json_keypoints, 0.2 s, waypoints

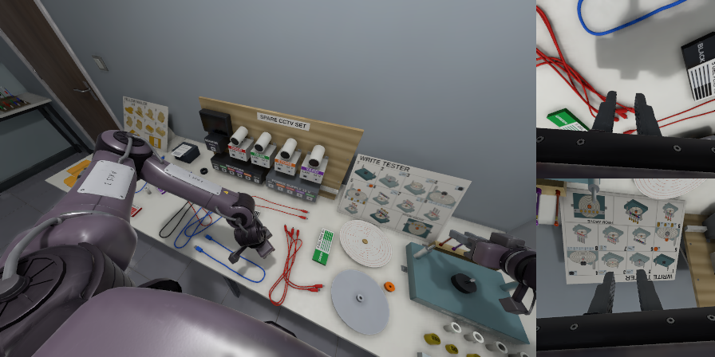R 554 -361 315, 76 20 -62, -26 97 0, 26. L 390 163 119, 30 -7 -95, 48 87 9, 22. Base. Head 24 46. Camera 129 31 783, 63 28 -72, 41 -91 0
{"right": {"points": [462.5, -385.2, 388.9, 559.7, -383.3, 314.8, 547.8, -338.6, 314.8]}, "left": {"points": [353.4, 171.4, 232.7, 400.1, 181.4, 120.6, 379.7, 144.6, 116.7]}, "base": [0.0, 0.0, 0.000], "head": [0.417, 0.804]}

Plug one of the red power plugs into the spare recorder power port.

{"right": {"points": [462.3, -385.3, 388.8, 559.5, -383.5, 314.7, 547.6, -338.8, 314.7]}, "left": {"points": [387.0, 191.8, 247.8, 437.8, 187.9, 137.2, 413.1, 154.8, 134.7]}}
